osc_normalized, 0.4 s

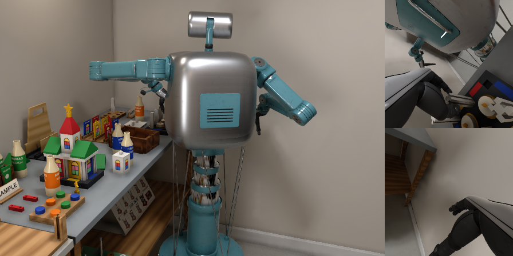R 249 -350 0, -9 0 -100, 100 0 -9, 96, tips 15 -12 123, 21 106 124, 4 106 125. L 328 128 99, 23 -13 -96, 49 87 -1, 17, tips 16 -25 124, 15 -69 126, 7 -45 69. Base. Camera -1628 511 664, 92 -24 -31, -24 -97 4

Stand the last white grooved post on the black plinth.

[0.000, 0.000, 0.000, 0.000, 0.000, 0.000, -1.00, 0.000, 0.000, 0.000, 0.000, 0.000, 0.000, 0.000, 0.000, 0.000, 0.000, 0.000, 0.022, 0.000, 0.000, 0.000, 0.64, 0.000, 0.000, 0.000, 0.000, 0.000, 0.000, 0.000, 0.010, 0.014, 0.000, 0.000, 0.000]
